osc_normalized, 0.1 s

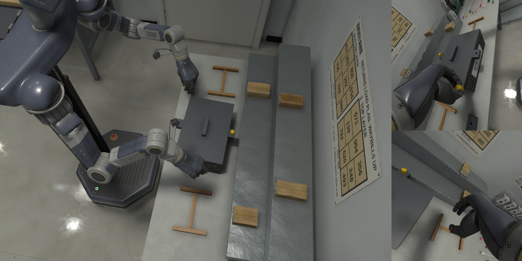R 546 -240 232, 1 3 -100, 100 -9 0, 33, tips 14 23 125, 24 71 125, 6 70 125, -10 40 66, -21 39 60. L 440 166 183, 0 0 -100, -65 76 1, 9, tips 16 -35 124, 23 -59 125, 6 -59 125, -10 -42 56, -22 -42 51. Base. Camera 621 -654 1312, -8 47 -88, 99 17 0

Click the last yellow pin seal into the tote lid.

[0.000, 0.000, 0.000, 0.000, 0.000, 0.000, 0.32, 0.000, 0.000, 0.000, 0.000, 0.000, 0.000, 0.000, 0.000, 0.000, 0.000, 0.000, 0.000, 0.000, 0.000, 0.000, -0.003, -0.140, 0.019, 0.000, 0.000, 0.000, 1.00, 0.000, 0.000, 0.000, 0.000, 0.000, 0.000, 0.000, 0.000, 0.000, 0.000, 0.000, 0.000, 0.000, 0.000, 0.000, 0.000, 0.000, 0.000]
